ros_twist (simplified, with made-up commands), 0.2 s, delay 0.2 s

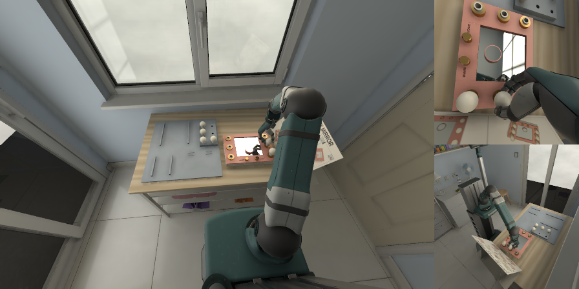R 549 -195 843, -39 -46 -80, 51 61 -60, 33, tips 16 24 124, 25 72 125, 6 73 125. Base. Head -5 52. Camera 15 167 1528, 61 -6 -79, -9 -100 0

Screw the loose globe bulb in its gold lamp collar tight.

twist: {linear: {x: -0.002, y: -0.010, z: -0.001}, angular: {x: 0.01, y: 0.04, z: -2.10}}
gripper: {position: 0.018}
thumb: {thumb_x: 0.000, thumb_y: 0.009, thumb_z: -0.005}
index: {index_x: 0.000, index_y: 0.000, index_z: 0.000}
middle: {middle_x: 0.001, middle_y: -0.006, middle_z: 0.000}
cmd_vel: {linear: {x: 0.000, y: 0.000}, angular: {z: 0.00}}
head: {pan: 0.00, tilt: 0.00}
